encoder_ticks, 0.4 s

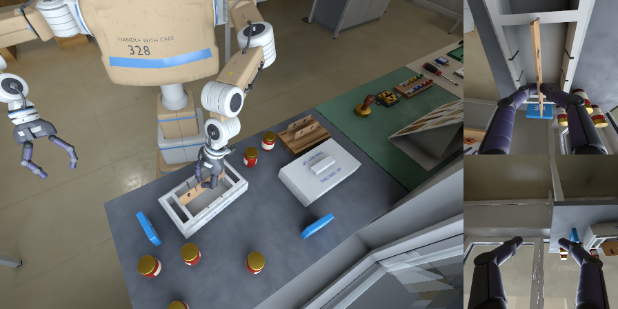R joints 90 68 -83 126 -69 -20 39, 440 -329 174, 55 15 -82, -26 96 0, 60, tips 0 -39 146, 0 38 146. L joints 96 5 -106 52 -63 21 -7, 529 83 114, 10 -30 -95, 87 50 -7, 0, tips 0 5 144, 0 -8 145. Torso joints 517. Base. Camera 866 100 741, -56 12 -82, 19 98 2
3074,2824,1105,3487,1265,1821,2490,60,0,-39,146,0,38,146,3143,2106,838,2636,1336,2285,1966,0,0,5,144,0,-8,145,517,0,0,2048

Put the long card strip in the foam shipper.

3074,2824,1105,3487,1265,1821,2490,60,0,-39,146,0,38,147,3134,2104,836,2632,1343,2281,1964,0,0,-18,130,0,27,122,517,0,0,2048
